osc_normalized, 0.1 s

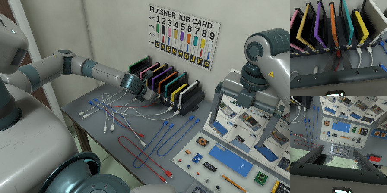R 490 -326 287, 0 0 -100, 0 -100 0, 128. L 695 113 28, 65 -4 -76, -6 -100 0, 24. Base. Camera 12 -391 756, 59 50 -64, 64 -77 -1

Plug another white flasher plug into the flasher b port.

[0.000, 0.000, 0.000, 0.000, 0.000, 0.000, -1.00, -0.037, 0.005, 0.040, 0.002, -0.016, -0.052, 0.63, 0.000, 0.000, 0.000]
